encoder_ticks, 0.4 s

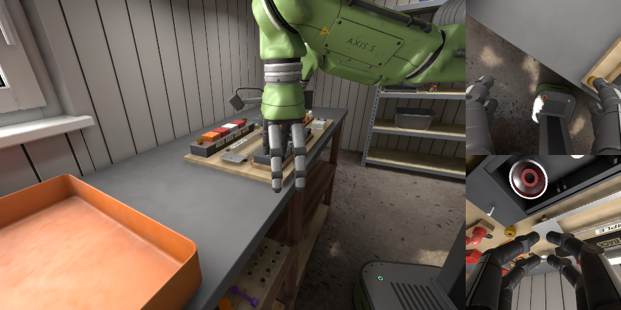R joints -10 6 22 80 116 112 111, 585 -224 946, 32 -41 -85, 79 61 0, 8, tips 18 -12 146, 18 12 146, -18 12 147, -18 -12 147. L joints 2 33 3 75 122 145 -142, 598 218 968, 0 0 -100, 14 -99 0, 126, tips 18 74 147, 18 -74 147, -18 -74 147, -18 74 147. Torso joints 813. Base. Camera 614 591 1152, 18 -90 -40, -98 -17 -6
1930,2116,2295,2963,3364,3323,3310,8,18,-12,146,18,12,146,-18,12,147,-18,-12,147,2073,2427,2077,2906,3438,3699,435,126,18,74,147,18,-74,147,-18,-74,147,-18,74,147,813,0,0,2048

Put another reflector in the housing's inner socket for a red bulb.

2043,2255,2237,2832,3418,3231,3348,8,18,-12,146,18,12,146,-18,12,147,-18,-12,147,2073,2426,2077,2907,3436,3701,433,126,18,74,147,18,-74,147,-18,-74,147,-18,74,147,813,0,0,2048
